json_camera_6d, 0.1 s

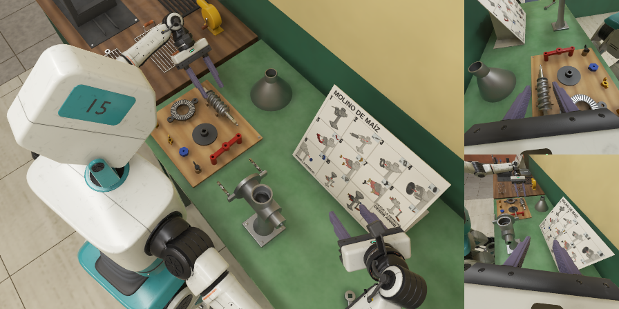R 265 137 972, -10 -35 93, 98 -22 3, 60. L -69 -228 1495, 49 81 32, -79 57 -23, 58. Base. Camera 2096, -9 -47 -88
{"right": {"position": [0.265, 0.137, 0.972], "rotation": [-0.196, -0.911, -0.362, 0.975, -0.220, 0.026], "gripper": 0.060}, "left": {"position": [-0.069, -0.228, 1.495], "rotation": [0.372, 0.136, -0.918, -0.787, 0.570, -0.234], "gripper": 0.058}, "base": [0.000, 0.000, 0.000]}

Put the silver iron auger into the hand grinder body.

{"right": {"position": [0.265, 0.137, 0.972], "rotation": [-0.196, -0.912, -0.362, 0.975, -0.220, 0.026], "gripper": 0.060}, "left": {"position": [-0.063, -0.208, 1.521], "rotation": [0.363, 0.144, -0.921, -0.791, 0.571, -0.222], "gripper": 0.058}, "base": [0.000, 0.000, 0.000]}
